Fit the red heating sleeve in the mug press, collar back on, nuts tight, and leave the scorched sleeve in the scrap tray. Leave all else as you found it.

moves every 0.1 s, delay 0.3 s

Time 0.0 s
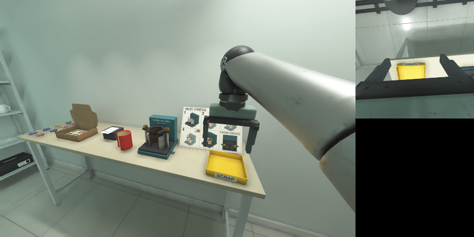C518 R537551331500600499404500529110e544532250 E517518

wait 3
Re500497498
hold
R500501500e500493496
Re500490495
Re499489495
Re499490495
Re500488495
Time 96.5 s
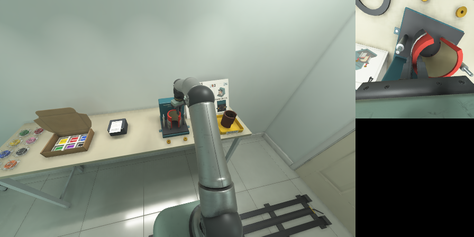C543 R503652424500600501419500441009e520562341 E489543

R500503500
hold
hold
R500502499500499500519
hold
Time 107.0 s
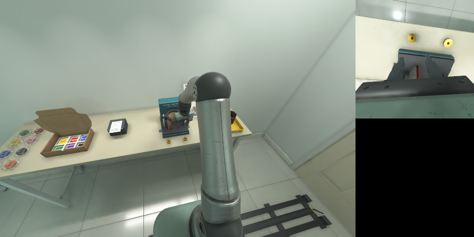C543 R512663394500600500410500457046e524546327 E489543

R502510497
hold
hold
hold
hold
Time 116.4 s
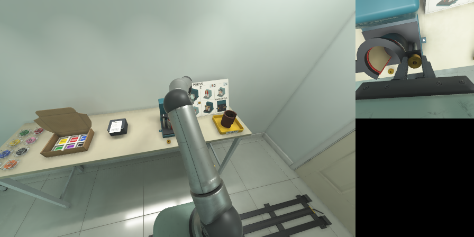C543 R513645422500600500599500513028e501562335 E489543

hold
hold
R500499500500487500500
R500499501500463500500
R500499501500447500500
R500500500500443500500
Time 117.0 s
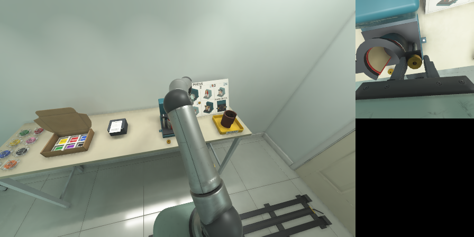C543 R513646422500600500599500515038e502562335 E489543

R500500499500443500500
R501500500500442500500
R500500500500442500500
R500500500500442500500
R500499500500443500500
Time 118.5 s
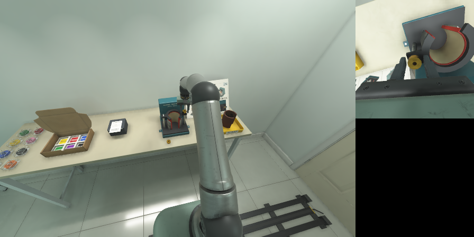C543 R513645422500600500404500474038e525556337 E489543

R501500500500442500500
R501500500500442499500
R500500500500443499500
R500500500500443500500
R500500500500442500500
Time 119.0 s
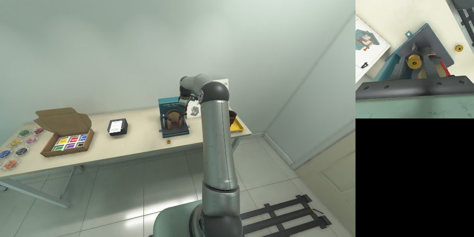C543 R513645422500600500481500402038e533557338 E489543

R500500500500442500500
R499500500500443500500
R500500500500443499500
R500500500500442499500
R500500500500455500500
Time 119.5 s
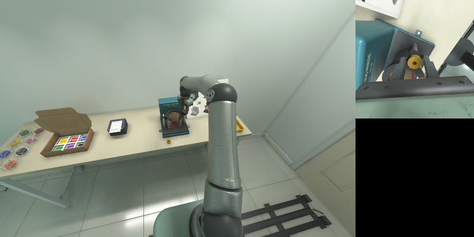C543 R513645422500600500580500440038e541560340 E489543

R500500500500478501500
R500500500500493500462
R500500500
R500500500500500500500
hold
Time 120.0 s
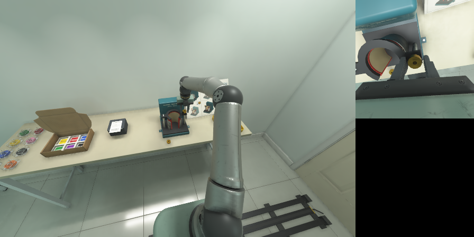C543 R513645422500600500599500512038e545562341 E489543

R500500500500514500500
R499500500500537500500
R499500500500552501500
R500500500500557501500
R500500500500558500500
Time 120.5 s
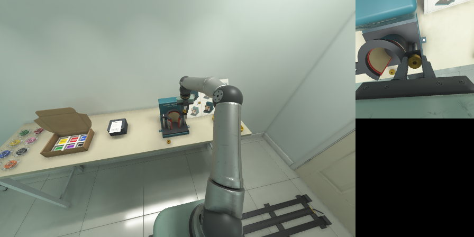C543 R513645422500600500600500496028e543561340 E489543

R500500500500558500500
R500500500500558501500
R500500500500558500500
R500500500500557500500
R500500500500557500500
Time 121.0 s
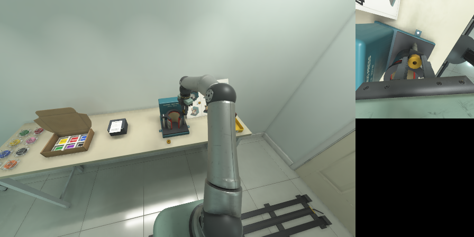C543 R513645422500600500541500409028e535558339 E489543

R500500499500558500500
R500500499500558500500
R500501499500558500500
R500501499500558500500
R500501499500557500500
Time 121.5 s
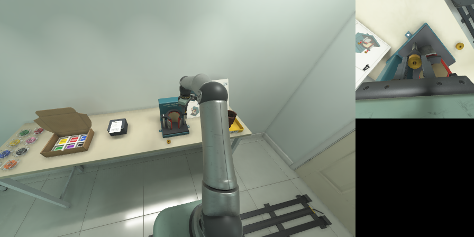C543 R513645422500600500436500423028e527557337 E489543

R500501499500557500500
R500501499500558500500
R500501499500558500500
R500501499500558501500
R500501499501558501500
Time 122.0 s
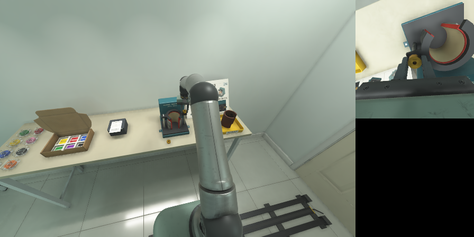C543 R513645422500600500403500524028e519557336 E489543

R500501499500557500500
R500501499500557500500
R500501499500558500500
R500501499500558500500
R500501500500557500500
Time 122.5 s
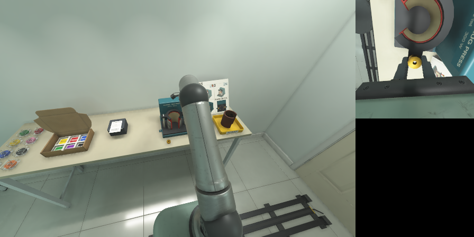C543 R513645422500600500479500598028e512558336 E489543

R500501500500557501500
R500501500501558500500
R500501500500558500500
R500501500500545500500
R500501500500523500500
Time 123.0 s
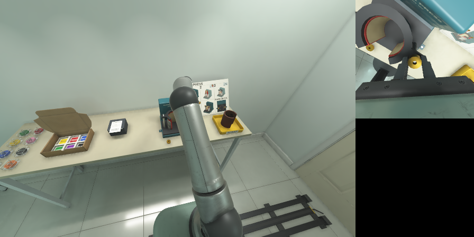C543 R513645422500600500578500562028e504561335 E489543

R500500500500507500500
hold
hold
R500500500500500500510
hold
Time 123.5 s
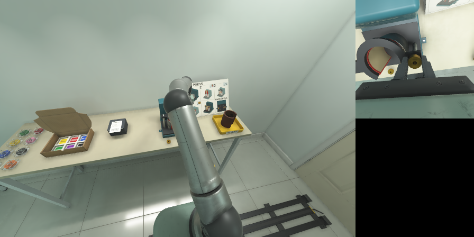C543 R513645422500600500599500513028e501562335 E489543

hold
hold
R500500500500487500500
R500500500500463500500
R501500500500447500500
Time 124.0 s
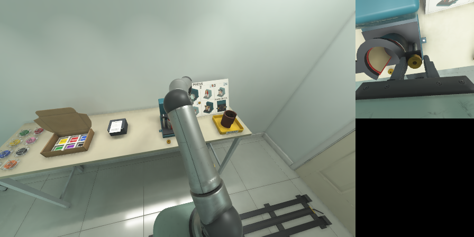C543 R513645422500600500599500513038e501562335 E489543

R500500500500443500500
R500500500500443500500
R500500500500442500500
R500500500500442500500
R500500500500442500500
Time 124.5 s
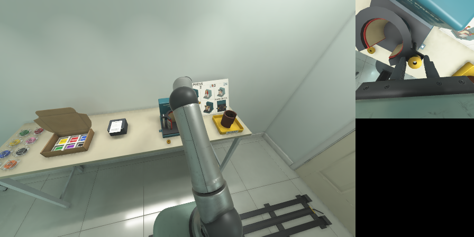C543 R513645422500600500549500587038e508559336 E489543

R500500500500443500500
R500500500500443500500
R500500500500442499500
R500500500500443499500
R500500500500443500500
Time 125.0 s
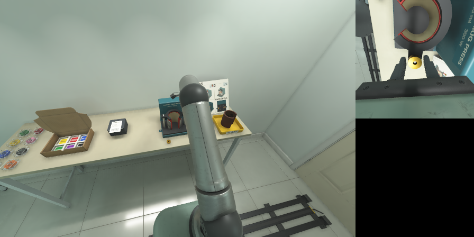C543 R513646422500600500443500582038e516557336 E489543

R500500500500442500500
R500500500500442500500
R500500500500443500500
R500500500500443499500
R499500500500442499500
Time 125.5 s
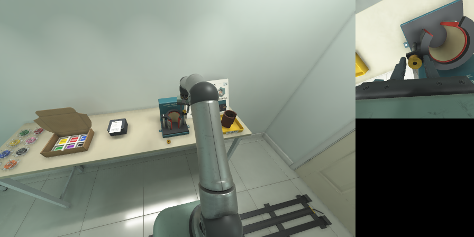C543 R513646422500600500401500485038e524556337 E489543

R499500500500442500500
R501500500500443500500
R501500499500443499500
R500500500500442499500
R500500500500442500500
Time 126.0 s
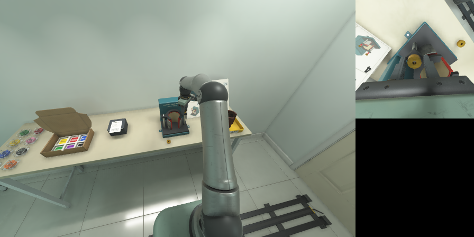C543 R513645422500600500470500405038e531557338 E489543

R500500500500443500500
R500501500500443500500
R499500500500442500500
R500500500500442499500
R500500500500443499500
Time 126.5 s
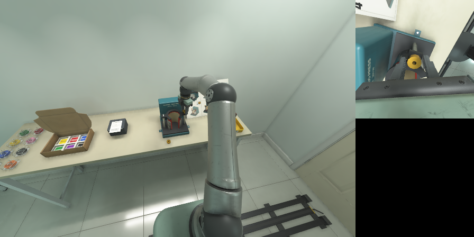C543 R513646422500600500573500431038e539559339 E489543

R500500500500455500500
R500500500500477500500
R500501500500493500462
hold
hold
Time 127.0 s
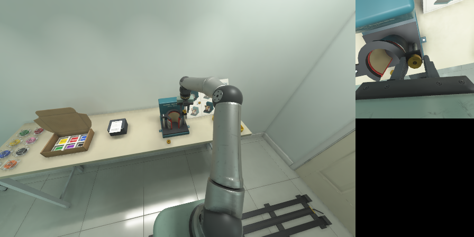C543 R513645422500600500599500511038e545562341 E489543

hold
R499500500500513501500
R499500500500537501500
R500500500500553501500
R500500500500557501500
R500500500500558501500
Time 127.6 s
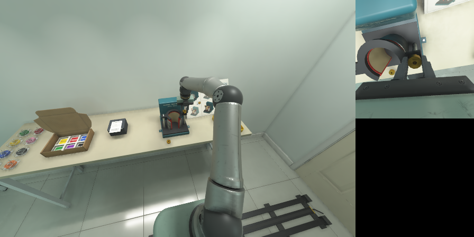C543 R513645422500600500600500496028e543561340 E489543

R500500500500558501500
R500500500500558500500
R500500500500557500500
R500500500500557500500
R500500500500558500500
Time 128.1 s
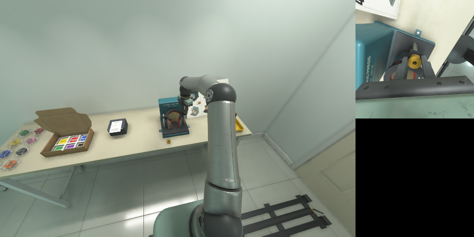C543 R513646422500600500541500409028e535558339 E489543

R500500499500558500500
R500500499500558500500
R500500499500557500500
R500500499500557500500
R500500499500558500500
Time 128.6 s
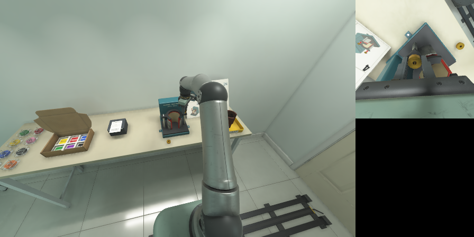C543 R513646422500600500436500423028e527557337 E489543

R500500499500558500500
R500500499500557500500
R500500499500557501500
R500500499500558501500
R500500499500558500500
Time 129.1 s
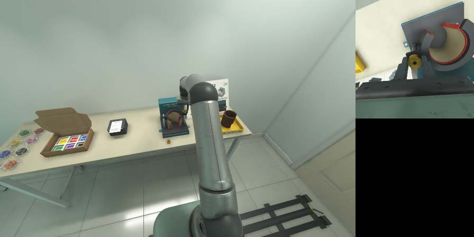C543 R513646422500600500403500524028e519557337 E489543

R500500499500558500500
R500501499500558500500
R500501499500557500500
R500501499500557500500
R500501500500558500500
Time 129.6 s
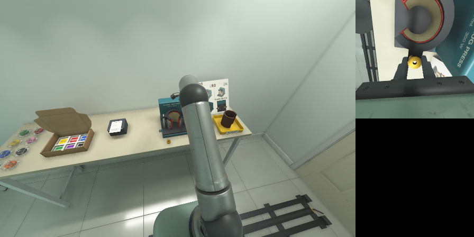C543 R513646422500600500479500598028e512558336 E489543

R500501500500558500500
R500501500500557500500
R500501500500557500500
R500501500500545500500
R500500500500523500500
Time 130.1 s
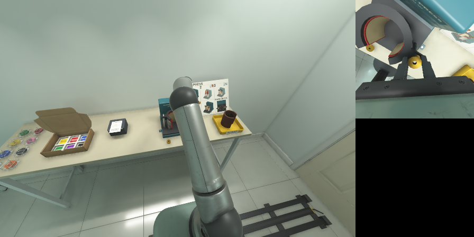C543 R513646422500600500578500562028e504561336 E489543

R500500500500508500500
hold
hold
R500500500500499500510
hold
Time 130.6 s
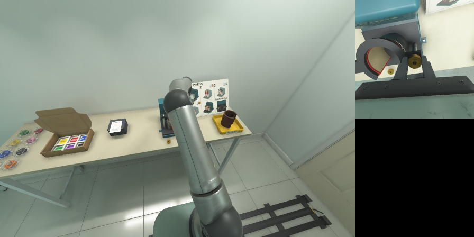C543 R513646422500600500599500512028e501563335 E489543

hold
hold
R500500500500496500500
R500500500500476500500
R500500500500454500500
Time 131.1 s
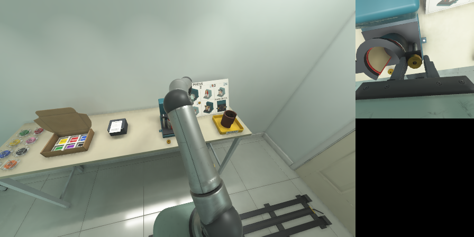C543 R513646422500600500599500513038e501563335 E489543

R500500500500444500500
R500500500500442500500
R500500500500442500500
R500500500500442500500
R500500500500443500500
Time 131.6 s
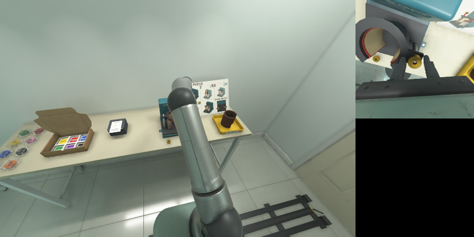C543 R513646422500600500567500574038e507560336 E489543

R500500500500443500500
R500500500500442500500
R500500500500442500500
R500500500500443500500
R500500500500443500500
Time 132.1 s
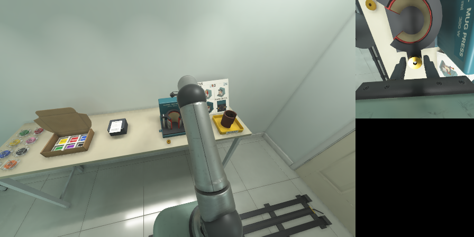C543 R513646422500600500463500593038e515558336 E489543

R500500500500442500500
R500500500500442499500
R500500500500443499500
R500500500500443500500
R500500500500442500500
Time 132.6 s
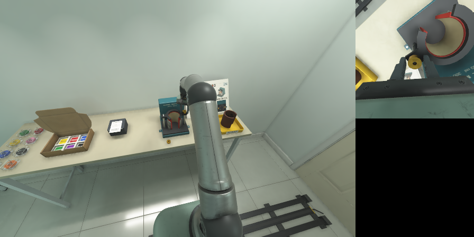C543 R513646422500600500400500507038e523557337 E489543

R500500500500442500500
R500500500500443500500
R500500500500443500500
R500500500500443500500
R500500500500442499500
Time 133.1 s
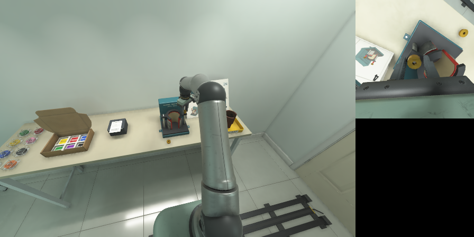C543 R513646422500600500450500413038e531557338 E489543

R500500500500442499500
R500501500500443500500
R500500500500443500500
R500500500500442500500
R499500500500442500500
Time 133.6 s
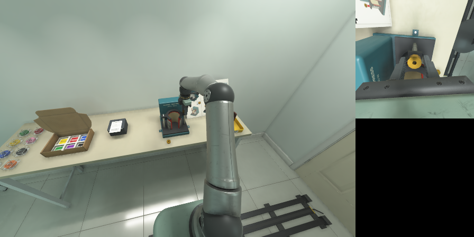C543 R513646422500600500556500417038e538559339 E489543

R500500500500446500500
R500500500500466500500
R500501500500487500462
hold
hold
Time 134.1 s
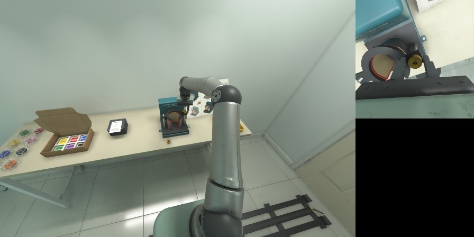C543 R513646422500600500600500506038e545562341 E489543

R500500500500500500500
R500500500500504500500
R500500499500524500500
R499500499500545501500
R499500499500554501500
